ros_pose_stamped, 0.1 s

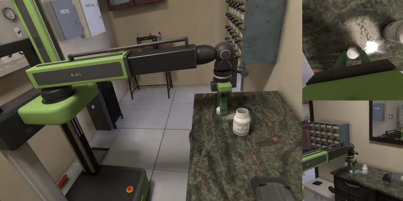R 801 81 15, 0 0 -100, 11 -99 0, 42. Camera 734 -611 474, -30 82 -48, 95 24 -17
pose: {position: {x: 0.8014, y: 0.0810, z: 0.0149}, orientation: {x: 0.999, y: 0.053, z: -0.001, w: 0.001}}
gripper: {position: 0.0424}

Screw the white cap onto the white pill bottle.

pose: {position: {x: 0.8014, y: 0.0810, z: 0.0215}, orientation: {x: 0.999, y: 0.053, z: 0.000, w: 0.002}}
gripper: {position: 0.0324}
